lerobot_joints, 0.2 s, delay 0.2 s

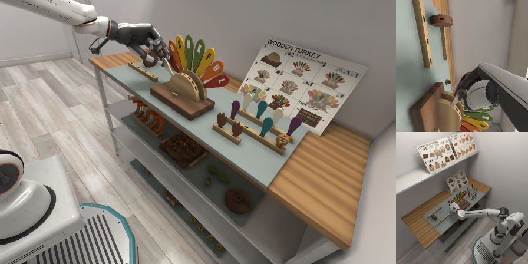R joints -41 3 109 -95 58 31, 640 218 1005, 49 -62 -61, 85 48 20, 0, tips 24 73 170, 29 95 179, 5 94 178, -14 57 94, -31 56 85. Torso joints 335. Base. Camera 254 -458 1297, 54 54 -65, 77 -62 12
{"j1.pos": -41.0, "j2.pos": 3.3, "j3.pos": 108.9, "j4.pos": -95.4, "j5.pos": 57.9, "j6.pos": 30.6, "grip.pos": 0, "thumb_x.pos": 23.8, "thumb_y.pos": 73.4, "thumb_z.pos": 170.5, "index_x.pos": 29.4, "index_y.pos": 94.8, "index_z.pos": 179.2, "middle_x.pos": 5.1, "middle_y.pos": 94.5, "middle_z.pos": 177.7, "ring_x.pos": -14.0, "ring_y.pos": 57.2, "ring_z.pos": 94.0, "little_x.pos": -30.6, "little_y.pos": 55.7, "little_z.pos": 85.0, "t1.pos": 334.5, "forward.pos": 0.0, "left.pos": 0.0, "turn_left.pos": 0.0}

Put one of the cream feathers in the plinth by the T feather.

{"j1.pos": -39.5, "j2.pos": 3.1, "j3.pos": 110.4, "j4.pos": -96.3, "j5.pos": 56.1, "j6.pos": 32.6, "grip.pos": 0, "thumb_x.pos": 23.2, "thumb_y.pos": 77.8, "thumb_z.pos": 168.1, "index_x.pos": 29.1, "index_y.pos": 89.0, "index_z.pos": 177.9, "middle_x.pos": 5.3, "middle_y.pos": 91.7, "middle_z.pos": 176.5, "ring_x.pos": -14.1, "ring_y.pos": 57.3, "ring_z.pos": 94.2, "little_x.pos": -30.4, "little_y.pos": 55.7, "little_z.pos": 85.0, "t1.pos": 334.5, "forward.pos": 0.1, "left.pos": 0.3, "turn_left.pos": 0.0}
